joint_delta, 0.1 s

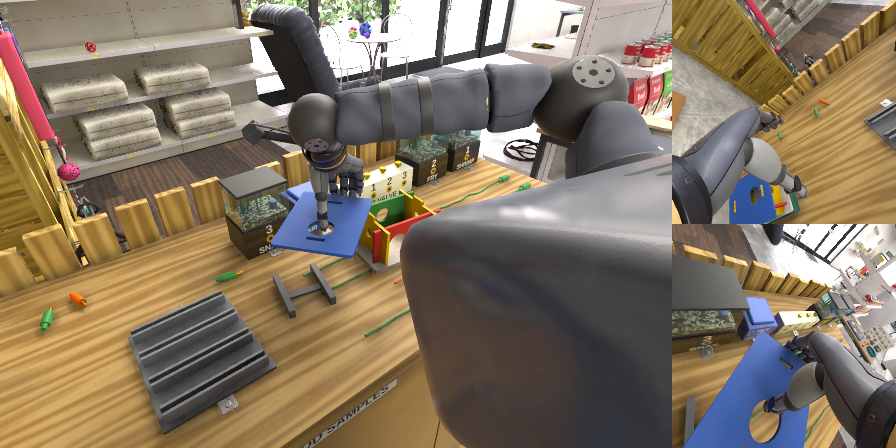R joints 129 27 -120 89 88 -89 102, 601 -200 130, 0 -1 -100, 66 -75 0, 86, tips 15 -1 125, 21 100 126, 4 100 125, -13 99 122, -28 97 106. L joints 108 53 -66 84 78 -97 27, 580 340 250, 0 0 -100, -100 0 0, 96, tips 15 12 123, 21 -106 124, 4 -106 125, -13 -107 122, -28 -104 102. Torso joints 725. Camera 91 129 501, 69 -46 -56, -57 -82 -3

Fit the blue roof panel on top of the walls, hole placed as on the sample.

R498538509522472546418485t501510501i500496501m499498500r500498500l500500501
